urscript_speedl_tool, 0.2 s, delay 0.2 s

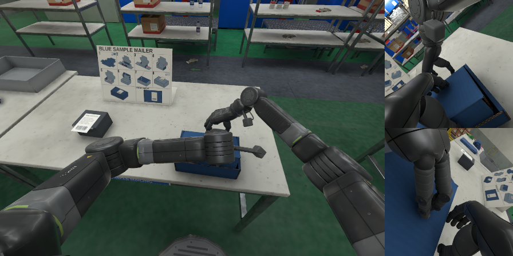R 108 540 460, 0 100 0, -98 0 18, 46, tips 15 16 124, 21 77 125, 4 77 125, -12 78 122, -28 80 110. L 97 497 337, 1 100 8, -17 8 -98, 92, tips 16 4 125, 21 -102 125, 4 -103 125, -13 -101 122, -28 -96 107. Base. Head 7 46. Camera 1405, 0 74 67, 100 0 0

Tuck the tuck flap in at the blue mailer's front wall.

speedl(in_tool([0.000, 0.000, 0.000, 0.00, 0.00, 0.00]), a=5) # right
rq_move(134) # right
set_thumb([0.000, 0.000, 0.000]) # right
set_index([0.000, 0.000, 0.000]) # right
set_middle([0.000, 0.000, 0.000]) # right
set_ring([0.000, 0.000, 0.000]) # right
set_little([0.000, 0.000, 0.000]) # right
speedl(in_tool([0.003, -0.002, 0.026, -0.56, 0.00, 0.00]), a=5) # left
rq_move(52) # left
set_thumb([0.000, -0.012, -0.001]) # left
set_index([0.000, 0.000, 0.000]) # left
set_middle([0.000, 0.000, 0.000]) # left
set_ring([0.000, 0.000, 0.000]) # left
set_little([0.000, 0.000, 0.000]) # left
set_base([0.000, 0.000, 0.00])
set_head([0.00, 0.00])
